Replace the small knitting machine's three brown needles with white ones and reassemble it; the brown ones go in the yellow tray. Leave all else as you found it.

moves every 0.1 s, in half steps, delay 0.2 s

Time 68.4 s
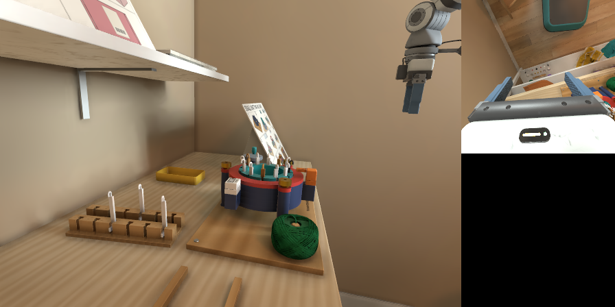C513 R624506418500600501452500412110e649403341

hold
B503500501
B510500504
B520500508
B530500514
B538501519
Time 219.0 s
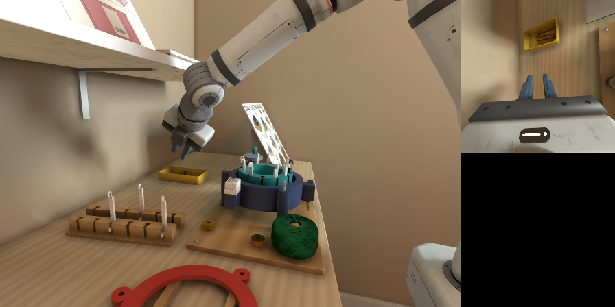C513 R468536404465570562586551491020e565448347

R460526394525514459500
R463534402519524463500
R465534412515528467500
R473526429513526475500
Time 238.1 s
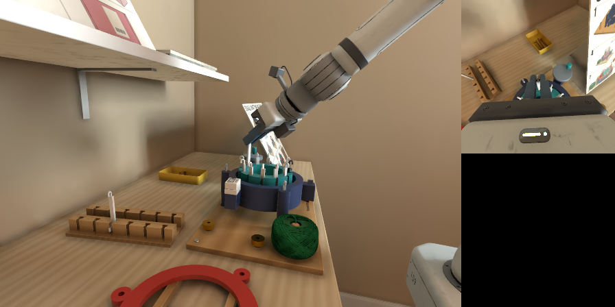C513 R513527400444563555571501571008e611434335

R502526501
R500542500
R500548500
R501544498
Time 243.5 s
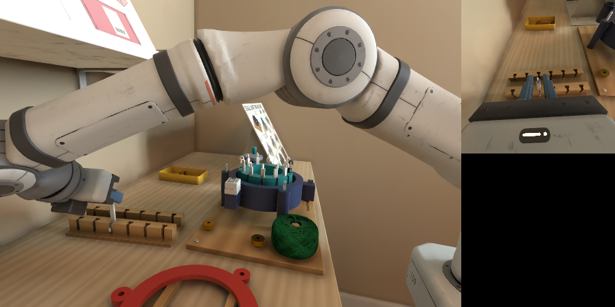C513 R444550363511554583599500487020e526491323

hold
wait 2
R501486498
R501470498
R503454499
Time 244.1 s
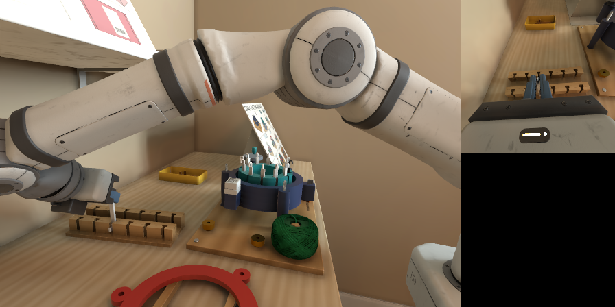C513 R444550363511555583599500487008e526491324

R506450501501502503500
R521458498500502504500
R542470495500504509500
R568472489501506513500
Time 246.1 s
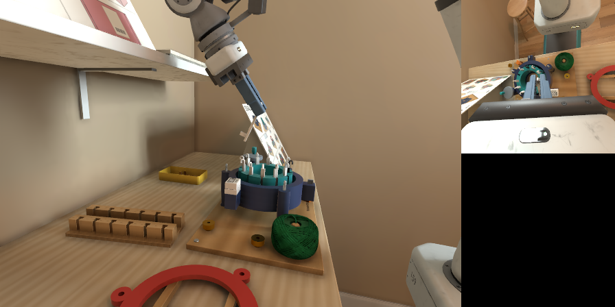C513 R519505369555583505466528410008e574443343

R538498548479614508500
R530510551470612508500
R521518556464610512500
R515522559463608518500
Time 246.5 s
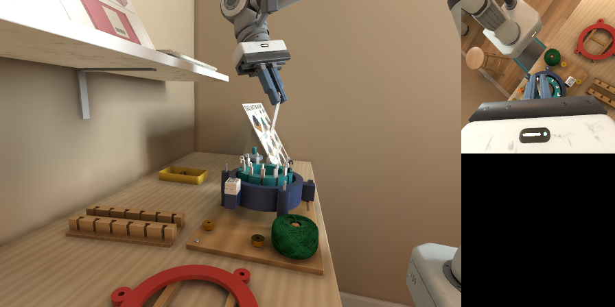C513 R528502378531585458408516463008e586440352

R512524560465602524500
R508526554473588525500
R505534548479572521500
R502550534487550514500
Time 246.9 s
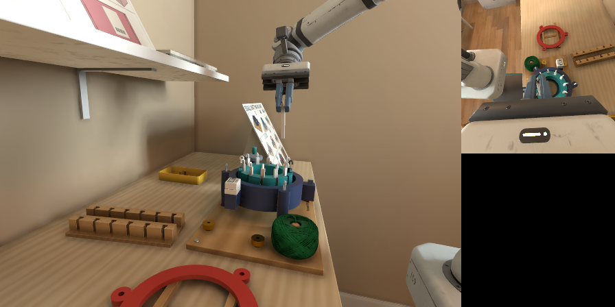C513 R532506390477570432407504536008e597439358

R504566521494530508500
R500562509498514504500
R501544503
R501520498
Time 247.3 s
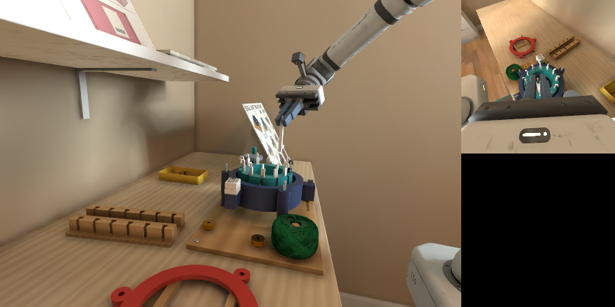C513 R532516397444558441427500569008e602438360

R500506500
hold
R500500500
hold
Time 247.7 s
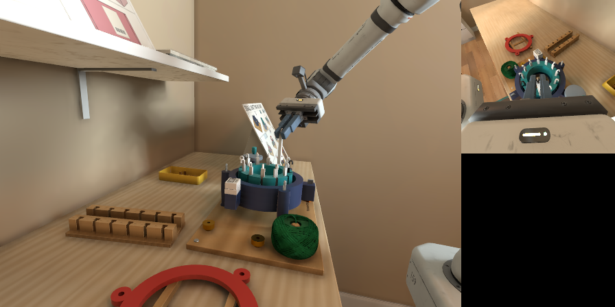C513 R532522398443558442429500570008e601439362

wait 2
R498500499
R498504499
R498506499
R500508500
R501508498
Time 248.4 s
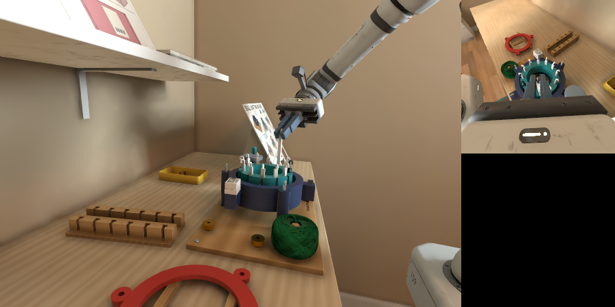C513 R532522398443558442428500570008e601439362

R500508500
R500508500
R500510500
R500510500
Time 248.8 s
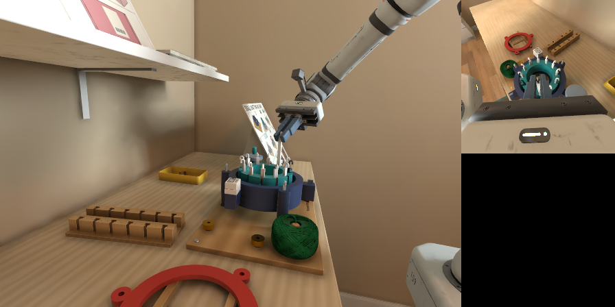C513 R532524397443558442428500570008e601439363

R500510500
R500508500
hold
hold
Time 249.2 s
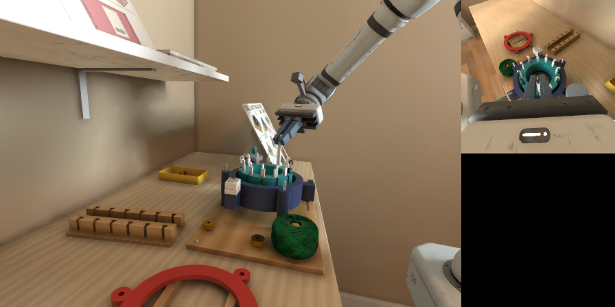C513 R532526398443558442428500570008e600440364

hold
R500512500
R500526500
R500542500
R500548500502500501500
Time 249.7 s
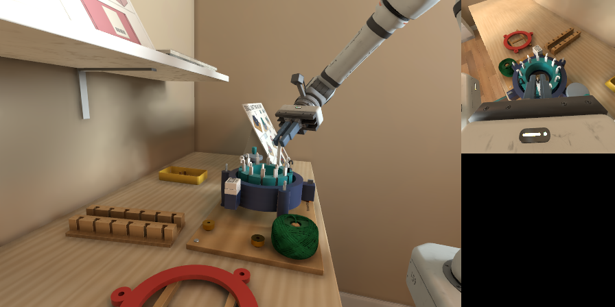C513 R532527397443558442428499570008e600440365

R500544500
R501530498
R500516500
R500504500500498500510
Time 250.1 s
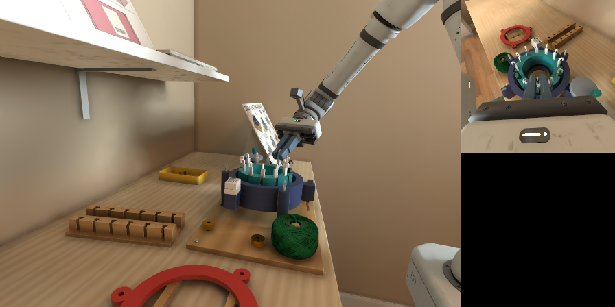C513 R532536398442558442428499570008e597442369

R500500500500498500507
R502498501500500500500
hold
hold
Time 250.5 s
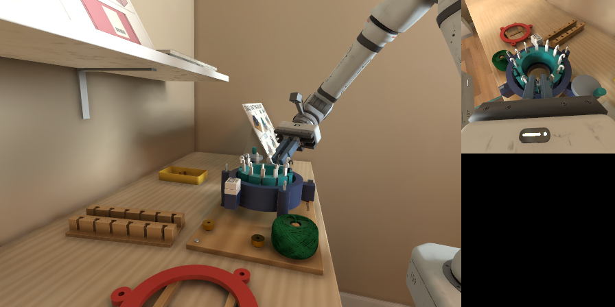C513 R532538397443558442428499569015e597443371

hold
hold
hold
hold
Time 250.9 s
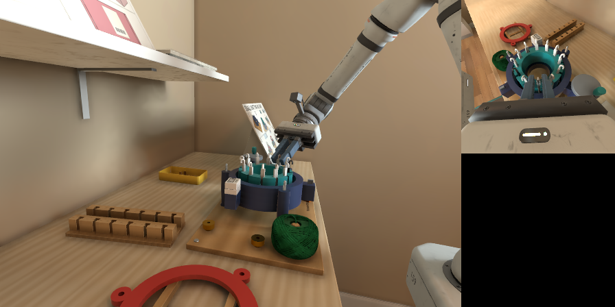C513 R532538398443558442428499570015e597443371

hold
R500486500
R499472497
R497454492503500499500
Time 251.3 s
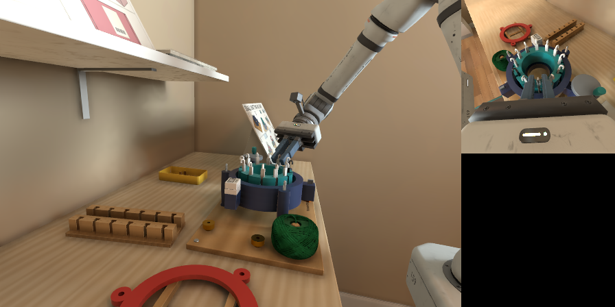C513 R532538398443558442428499570015e597443371

R494448484504500495519
R485460460512498488500
R477484435517496481500
R468500411524494476500
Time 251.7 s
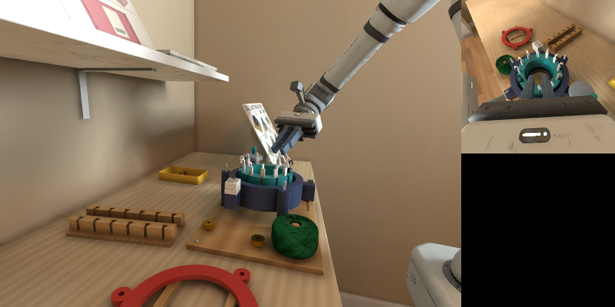C513 R532530396443559443428499570015e599440364

R463504398530494472500
R460504390533494471500
R460502390533494471500
R461502392533496471500
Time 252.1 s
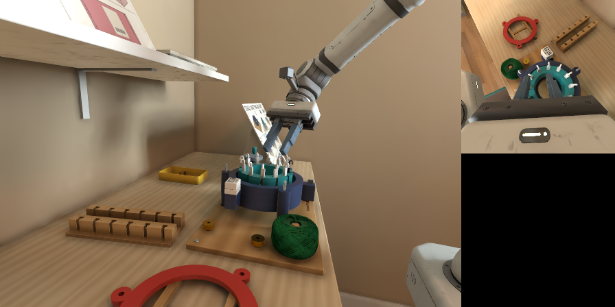C513 R526529379456576452426499567034e603435348

R462502391533496471500
R460502390533494471500
R458504393533494471500
R462514399532496473500
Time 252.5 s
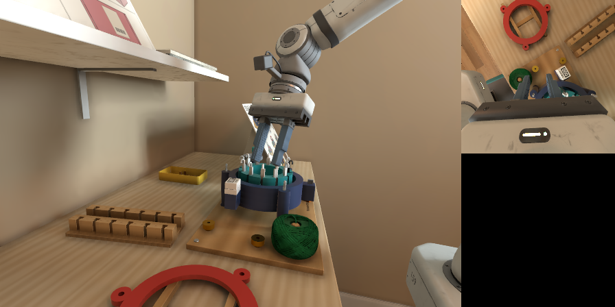C513 R518529356476593472423499564034e607434337

R469530409528496477500
R478562433519498482500
R484590458512498488500
R493602481
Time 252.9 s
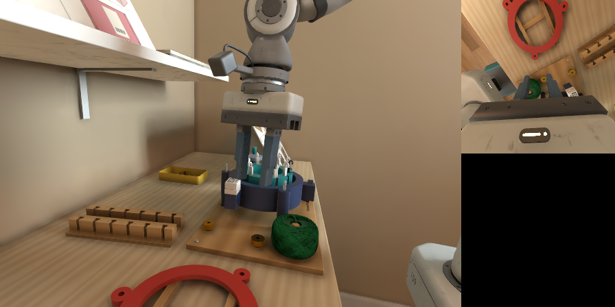C513 R510532336495600494421499561034e597435334

R498596495
R502572501
R502546501
R502520501
